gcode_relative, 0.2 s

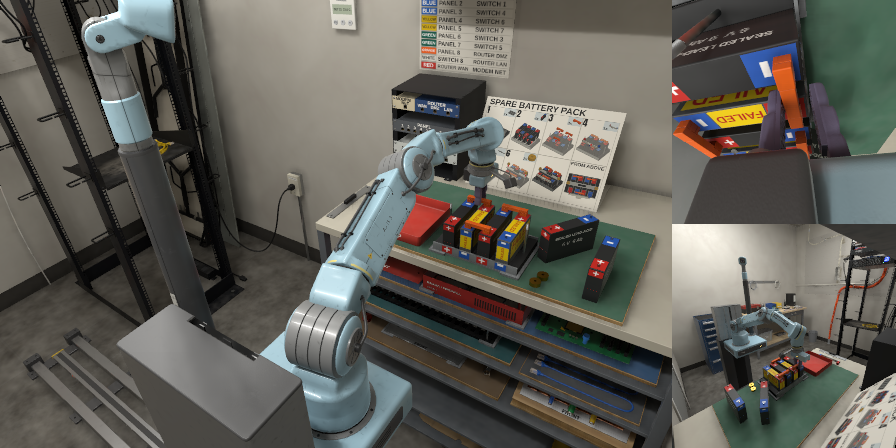R 763 11 126, 0 -1 -100, 100 -1 0, 22. Base. Camera -372 -425 836, 64 55 -54, 60 -79 -9

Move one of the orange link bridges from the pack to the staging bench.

G91 G1 X-0.7 Y0.2 Z-0.6
